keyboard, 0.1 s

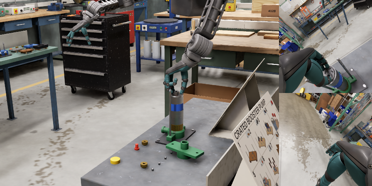R -360 373 2182, 0 100 0, -97 0 -23, 96, tips 15 -12 123, 21 106 124, 4 106 125, -13 107 122. L 143 455 1477, 0 100 0, 86 0 -51, 26, tips 15 -26 124, 24 -67 126, 6 -67 125, -10 -40 66. Base. Camera 663, -1 30 95, 100 2 0

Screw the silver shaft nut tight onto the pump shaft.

L> x7 thumb 0 -5 0 index 0 6 0 middle 0 4 0
